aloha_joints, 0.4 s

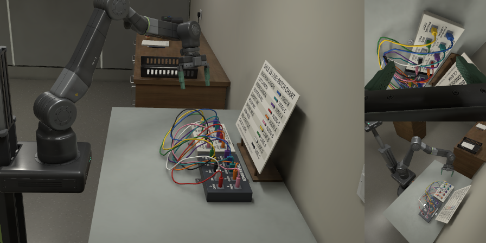R joints -38 41 63 -19 80 107, 591 252 1085, 14 -29 -95, 91 42 1, 110. Torso joints 475. Base. Camera 369 -1478 1664, 9 91 -39, 100 -8 6
[-0.670, 0.714, 1.103, -0.329, 1.405, 1.876, 1.00, 0.475, 0.000, 0.000, 0.000]

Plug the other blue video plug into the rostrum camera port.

[-0.746, 0.455, 1.498, -0.467, 1.211, 1.710, 1.00, 0.475, 0.000, 0.000, -0.001]
